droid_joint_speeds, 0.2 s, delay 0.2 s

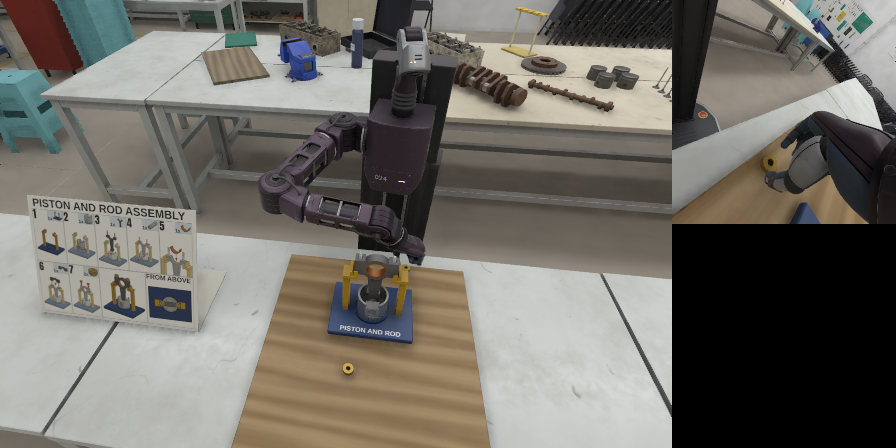R joints 86 20 -94 114 104 -54 -33, 320 95 50, 0 -1 -100, -51 86 -1, 22, tips 13 15 104, 13 64 105, 6 36 62, -8 33 56, -18 33 50. Torso joints 559. Base. Camera 998 111 789, -70 -23 -68, -30 95 0

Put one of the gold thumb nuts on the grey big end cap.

[-0.13, 0.04, -0.06, -0.01, -0.10, 0.09, -0.03, 0.77, 0.000, 0.000, 0.000, 0.000, 0.000, 0.000, 0.000, 0.000, 0.000, 0.000, 0.000, 0.000, 0.000, 0.000, 0.000, 0.000, 0.000, 0.000, 0.00]
